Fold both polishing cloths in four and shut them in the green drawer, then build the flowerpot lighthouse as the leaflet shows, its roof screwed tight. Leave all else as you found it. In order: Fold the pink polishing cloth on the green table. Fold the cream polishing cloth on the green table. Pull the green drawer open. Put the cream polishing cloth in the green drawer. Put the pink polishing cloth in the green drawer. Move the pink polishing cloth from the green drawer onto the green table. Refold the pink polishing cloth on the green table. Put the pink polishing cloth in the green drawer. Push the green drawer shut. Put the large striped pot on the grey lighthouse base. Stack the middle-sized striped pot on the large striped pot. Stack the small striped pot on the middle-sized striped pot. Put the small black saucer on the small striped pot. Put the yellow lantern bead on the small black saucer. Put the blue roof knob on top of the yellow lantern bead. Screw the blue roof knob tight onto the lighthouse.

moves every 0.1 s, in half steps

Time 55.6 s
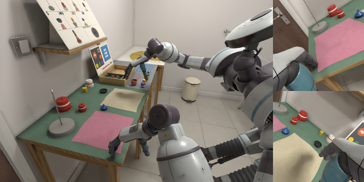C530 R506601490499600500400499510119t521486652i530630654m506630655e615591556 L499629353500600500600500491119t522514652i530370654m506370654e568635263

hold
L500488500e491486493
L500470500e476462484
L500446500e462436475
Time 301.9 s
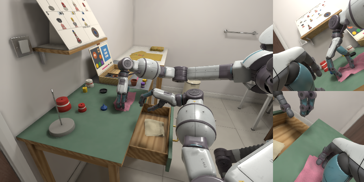C530 R485629447500600500476500403054t521521653i530595654m506595654e590601505 L520611414438577516574564482032t521468653i530416655m506415654e549596288

R500508500
hold
hold
R500508500
Rm499500501
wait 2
Rt500504500i500497500m500497500
Rt500505500i500496500m500495500
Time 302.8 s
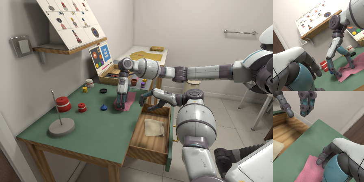C530 R485629447500600499476499403053t521521653i529594654m505594654e590601505 L520611414438577516574564482032t521468653i530416655m506415654e549596288

R499510502i500496500
Rt500505500i500496500m500495500
Rt500505500i500496500m500495500
Ri500496500m500495500
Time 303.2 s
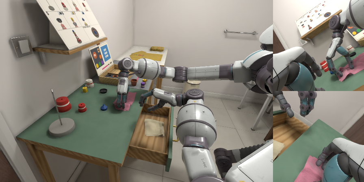C530 R485629447500600499476500403043t521526654i529590654m505589654e590601505 L520611414438577516574564482032t521468653i530416655m506415654e549596288

Rt500505500i500496500m500495500
R500510500t500505499i500496500m500495500
Rt500505499i501496500m500495500
Rt500505500i501496500m500495500
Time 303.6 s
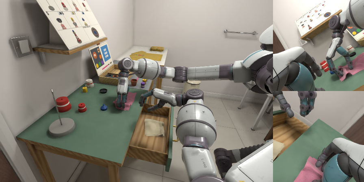C530 R485629447500600500476500403033t521531653i529586654m506583654e590601505 L520611414438577516574564482032t521468653i530416655m506415654e549596288

Ri500496500m500495500
Rt500503500i500496500m500495500
Rt500505500m500495500
Ri500497500m500495500
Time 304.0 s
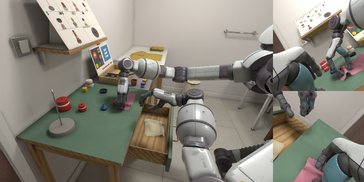C530 R485629447500600500476500403025t521534653i530581654m506578654e590601505 L520611414438577516574564482032t521468653i530416655m506415654e549596288

Rt500505500i500497500m500495500
Rt500505500i500497501m500495500
Rt500505500i500497501m500495500
Rt500505500i500496500m500495500
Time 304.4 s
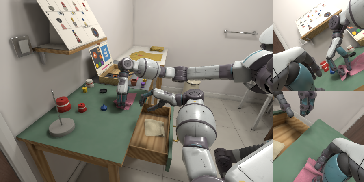C530 R485629447500600500476500403015t521539654i529578655m506572654e590601505 L520611414438577516574564482032t521468653i530416655m506415654e549596288

Rt500506500i500495500m500495500
Rt500506500i500494500m500495500
Rt500506500m500495500
Rt500506500i500495500m500495500
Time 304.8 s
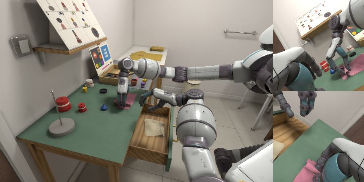C530 R485629447500600500476500403004t521545654i529572655m506567655e590601505 L520611414438577516574564482032t521468653i530416655m506415654e549596288

Rt500506500i500494500m500495500
R499508502t500507499i500494500m500495500
R499510502t500505499i500494500
Rt500504499i500492499m500499499
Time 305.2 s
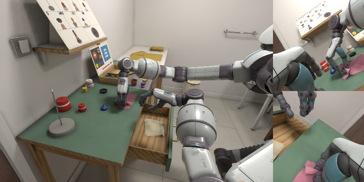C530 R485628447500600500476500403000t521546655i529568656m505563656e590601505 L520611414438577516574564482032t521468653i530416655m506415654e549596288

Rt501509497i500495498m501497498
Rt501515496i500493497m501495498
R500510502t502519495i500491496m501493498
Rt502519494m500493497
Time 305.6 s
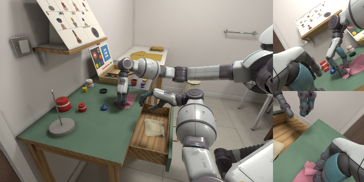C530 R485628447500600500476500403000t521547655i530567656m506563656e590601505 L520611414438577516574564482032t521468653i530416655m506415654e549596288

hold
R500510502
hold
hold
R500484502
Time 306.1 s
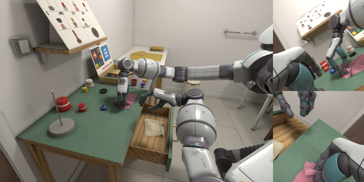C530 R485628447500600500476500403000t521548654i530567656m505563655e590601505 L520611414438577516574564482032t521468653i530416655m506415654e549596288

R502466501502502500500
R504450501500502500500
R506442500
R509432502496500501500
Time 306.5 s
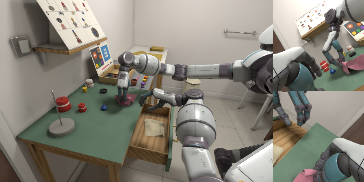C530 R486617447500600500476500403000t521548654i530567656m505563655e589597506 L520611414438577516574564482032t521468653i530416655m506415654e549596288

R513428503492500502500
R516426504490500502500e507478519
R518424506488500503500e507478519
R519422503486500503500e508482516
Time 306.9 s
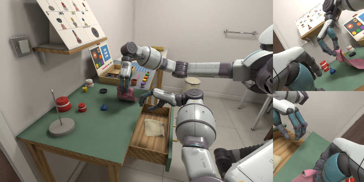C530 R490601448498600492476492403000t521548654i530567656m505563655e590593510 L520611414438577516574564482032t521468653i530416655m506415654e549596288

R519424503486500502500e508484515
R519424503488500501500
R519428503488500503500
R515438502488500503500
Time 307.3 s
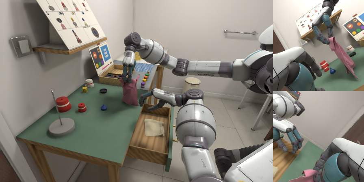C530 R494585448495598483476482405000t521548654i530567656m505563655e592589513 L520611414438577516574564482032t521468653i530416655m506415654e549596288

R511456503492500500500
R506478500496500499500i499489496
hold
hold
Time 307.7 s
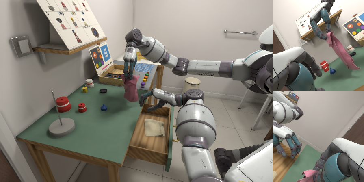C530 R495580448495598480476480405000t521548654i530567656m505563655e592588513 L520611414438577516574564482032t521468653i530416655m506415654e549596288

hold
hold
hold
hold
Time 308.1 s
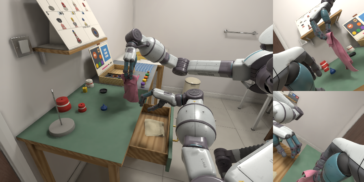C530 R495580448496598480476480405000t521548654i530567656m505563655e592588513 L520611414438577516574564482032t521468653i530416655m506415654e549596288

hold
hold
hold
hold
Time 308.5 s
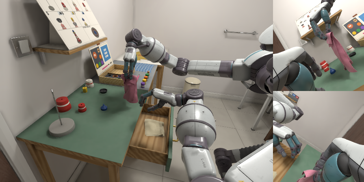C530 R495581448496598480476480405000t521548654i530567656m505563655e592588513 L520611414438577516574564482032t521468653i530416655m506415654e549596288

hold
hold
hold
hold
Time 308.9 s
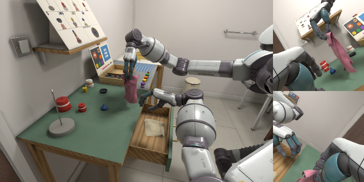C530 R495581448496598480476480405000t521548654i530567656m505563655e592588513 L520611414438577516574564482032t521468653i530416655m506415654e549596288

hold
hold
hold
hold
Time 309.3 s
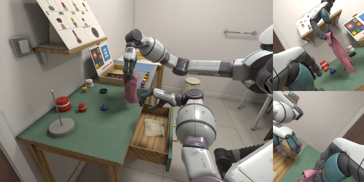C530 R495581448496598480476480405000t521548654i530567656m505563655e592588513 L520611414438577516574564482032t521468653i530416655m506415654e549596288

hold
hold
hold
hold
